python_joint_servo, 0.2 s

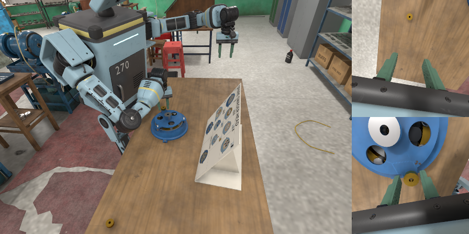R joints 50 1 -81 111 -135 110 147, 216 68 87, 0 1 -100, -77 -64 0, 38. L joints 95 59 -73 95 89 -104 -33, 462 375 319, 0 0 -100, -93 -37 0, 50. Torso joints 514. Base. Camera 773 -692 745, -42 67 -62, 87 49 -6
right.servo_j([0.872, 0.021, -1.421, 1.932, -2.363, 1.915, 2.572])
right.gripper.move(0.038)
left.servo_j([1.651, 1.034, -1.272, 1.658, 1.559, -1.820, -0.569])
left.gripper.move(0.050)
torso.move(0.514)
base.move(0.000, 0.000, 0.000)

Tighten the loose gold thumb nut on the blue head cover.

right.servo_j([0.981, 0.031, -1.506, 1.933, -2.262, 1.832, 2.158])
left.servo_j([1.651, 1.034, -1.272, 1.659, 1.559, -1.820, -0.569])
